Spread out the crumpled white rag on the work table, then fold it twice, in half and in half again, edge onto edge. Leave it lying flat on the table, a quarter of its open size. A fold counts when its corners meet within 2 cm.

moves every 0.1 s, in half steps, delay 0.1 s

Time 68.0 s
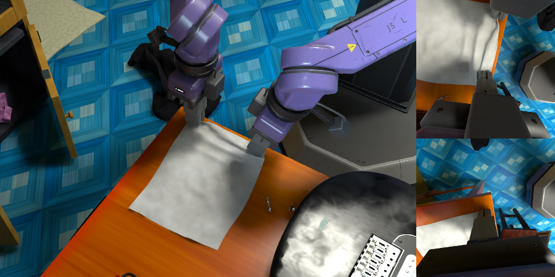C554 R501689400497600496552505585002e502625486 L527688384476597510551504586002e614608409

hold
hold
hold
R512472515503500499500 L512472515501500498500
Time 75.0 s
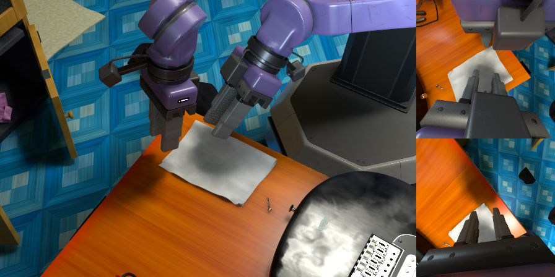C554 R488678380490597479447512584031e510619474 L508677386449576461463521590029e619615404

R500510491503420515500 L437512548517442529500
R502508492503436513500 L451510538513454523500
L469506525508470515500
R501502498500482504500
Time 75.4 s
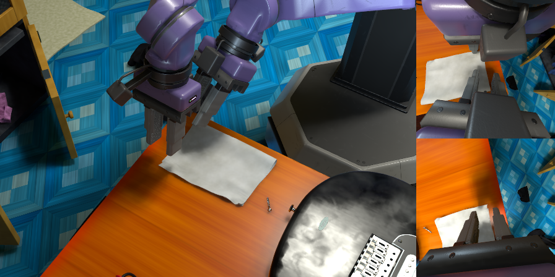C554 R488679379491597477418506557031e511619473 L499679393451573453437507577029e608619417

hold
hold
hold
R499516502500498500500 L500510500499500502500
R498532504 L499522502498498504500
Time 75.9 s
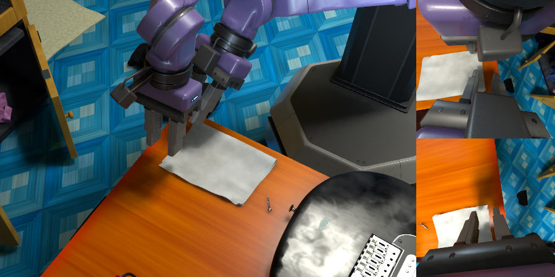C554 R488679379491597477415505553031e511619473 L498679394452573451433505574029e606620420

R498546504 L500536500e500526509
R498550504 L500542500
R499544502 L500542500
R502536501 L501536503
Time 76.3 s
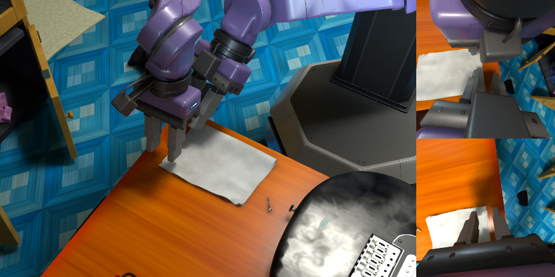C554 R488685379491597477415505552031e511622473 L498683394451572450433505574029e606622421

R502526501 L501526503
R500516500500500500486 L500516500500500500489
R500506500 L501506498
R500506500500500500478 L501504498500500500471
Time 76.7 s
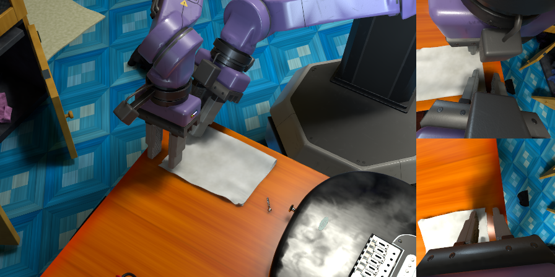C554 R488689379491597477415505552022e512624473 L498688394451571450433505574029e605625423

hold
R497508501
hold
R497504501 L500500500
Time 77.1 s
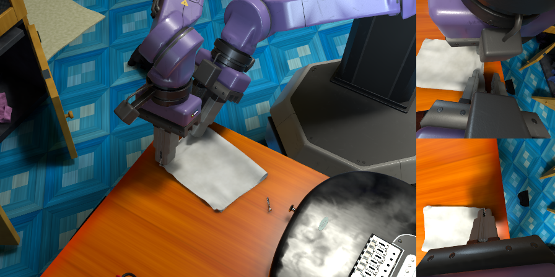C554 R488689379491597476415505552003e512624473 L498688394451571450433505574020e605625423

R498496499 L497494501
R498488499 L497486501
L500484500
R500488500
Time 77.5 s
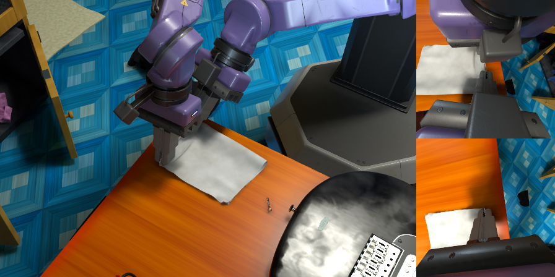C554 R488689379491597477415505552003e512624473 L498687394451571450433505574002e605625423

hold
hold
hold
R500500500
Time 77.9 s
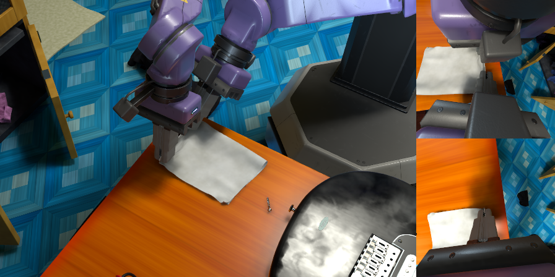C554 R488687379491597477415505552003e511623473 L498686394451571450433505574002e606624422

L500500500
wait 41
R507478495 L507480495
R517454489 L516460490504496502500
R528432481 L528436481507492504500
